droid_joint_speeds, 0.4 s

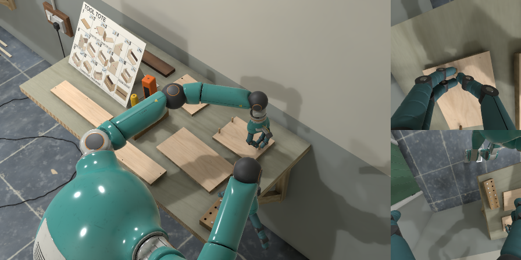R joints 48 138 17 107 -34 105 128, 317 -304 326, 0 0 -100, 0 100 0, 126, tips 0 -101 126, 12 102 129, -12 102 129. L joints 125 38 -91 53 -74 81 -145, 668 79 44, 5 -5 -100, -99 9 -6, 0, tips 0 9 146, 12 -8 147, -12 -3 145. Torso joints 360. Base. Camera -165 -908 1605, 32 57 -76, 85 -52 -3

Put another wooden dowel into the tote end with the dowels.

[0.20, -0.23, -0.21, 0.05, -0.11, -0.16, -0.09, 0.00, 0.000, 0.000, 0.000, 0.000, 0.000, 0.000, 0.000, 0.000, 0.000, 0.00, 0.00, 0.00, 0.00, 0.00, 0.00, 0.00, 1.00, 0.000, 0.000, 0.000, 0.000, 0.000, 0.000, 0.000, 0.000, 0.000, 0.000, 0.000, 0.000, 0.000]
